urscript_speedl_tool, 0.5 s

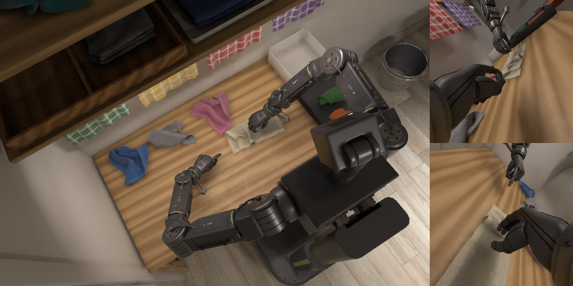R 61 1417 620, -1 100 -1, -93 -1 -38, 23, tips 13 21 105, 17 57 105, 3 57 105, -11 58 102, -24 58 92. L -151 1426 463, 21 93 31, -53 38 -76, 0, tips 28 -66 79, 24 -92 102, 4 -33 54, -9 -31 49, -19 -31 46. Base. Camera 2288, -9 93 36, 100 10 0

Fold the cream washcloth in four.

speedl(in_tool([0.029, 0.021, 0.044, -0.15, 0.00, -0.01]), a=5) # right
rq_move(215) # right
set_thumb([0.000, 0.002, -0.001]) # right
set_index([0.000, -0.004, 0.000]) # right
set_middle([0.000, -0.005, 0.000]) # right
set_ring([0.000, -0.009, 0.000]) # right
set_little([0.000, -0.010, 0.000]) # right
speedl(in_tool([0.000, 0.000, 0.000, 0.00, 0.00, 0.00]), a=5) # left
rq_move(255) # left
set_thumb([0.000, 0.000, 0.000]) # left
set_index([0.000, 0.000, 0.000]) # left
set_middle([0.000, 0.000, 0.000]) # left
set_ring([0.000, 0.000, 0.000]) # left
set_little([0.000, 0.000, 0.000]) # left
set_base([0.000, 0.000, 0.000])
